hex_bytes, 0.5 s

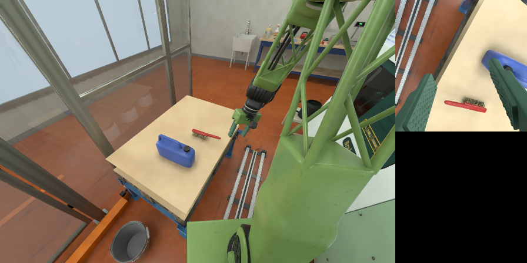R 192 499 492, -21 98 -5, -95 -22 -24, 64. Base. Head -3 44. Camera 1741, 0 69 72, 100 0 0

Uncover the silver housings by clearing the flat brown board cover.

31767BAAF6276C449F617800800800800800
